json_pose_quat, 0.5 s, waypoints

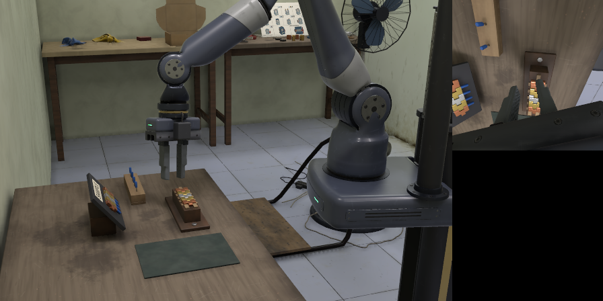R 509 149 77, 3 20 -98, -82 -55 -14, 28. Camera 454 1231 490, -5 -95 -32, -100 6 0
{"arm": {"position": [0.509, 0.149, 0.077], "rotation": [0.095, -0.881, 0.463, 0.032], "gripper": 0.028}}

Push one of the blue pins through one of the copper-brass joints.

{"arm": {"position": [0.543, 0.140, 0.090], "rotation": [0.263, -0.953, 0.115, -0.103], "gripper": 0.015}}
